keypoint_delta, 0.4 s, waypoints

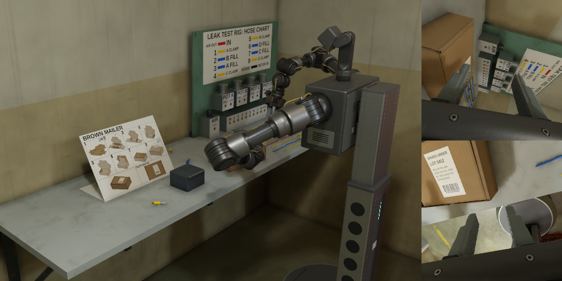R 317 715 2279, -23 95 -19, 74 30 60, 40. L 111 736 2028, -33 21 92, -7 -98 19, 60. Base. Camera 1721, 0 34 94, 100 -1 0

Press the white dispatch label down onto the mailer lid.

R500500500500499501501499501 L468454458500502500500502500 B500500500
